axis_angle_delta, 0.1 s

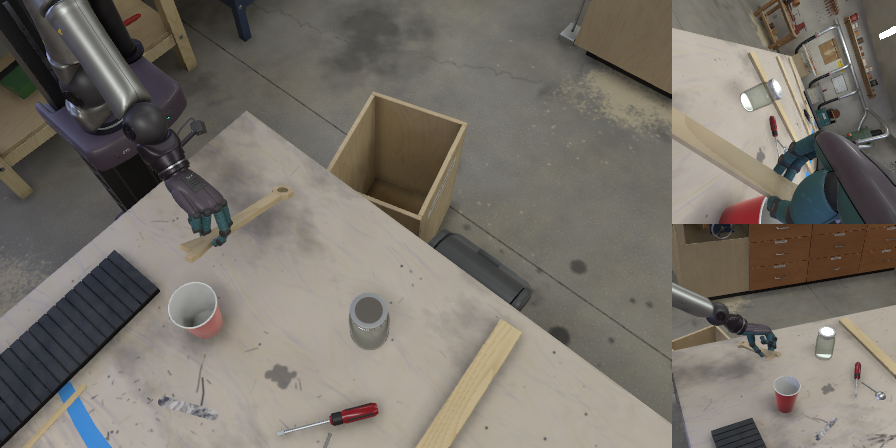R 556 -70 1067, 25 -38 -89, 96 23 17, 22, tips 16 28 124, 24 64 125, 7 65 125, -10 43 56, -22 41 51. Camera 1125 -247 2033, -36 32 -88, 74 68 -6

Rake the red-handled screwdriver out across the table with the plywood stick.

position: 1.3 -0.1 2.6; rotation: -0.82 -0.44 0.36 5.5; gripper: 0.7; thumb: 0.3 2.9 -1.0; index: -0.3 -1.5 -0.5; middle: -0.1 -1.5 -0.6; ring: 0.0 0.0 0.0; little: 0.1 -0.1 0.1
